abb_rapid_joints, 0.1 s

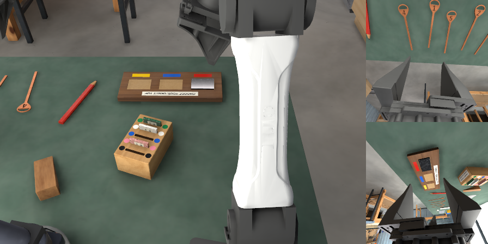R joints 14 30 70 79 68 -85, 447 -178 106, -7 36 -93, -99 -17 1, 75. L joints 1 24 73 82 90 2, 396 295 129, 1 1 -100, -3 100 1, 75. Camera -165 -259 521, 68 17 -71, 21 -98 -3
T_ROB_R: MoveAbsJ [14.4,29.7,69.5,79.1,68.3,-84.8], vmax, fine, tool0;
T_ROB_R: g_MoveTo 74.5;
T_ROB_L: MoveAbsJ [0.7,24.0,73.4,82.1,90.4,2.5], vmax, fine, tool0;
T_ROB_L: g_MoveTo 75.0;

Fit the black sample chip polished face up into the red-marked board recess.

Stop;
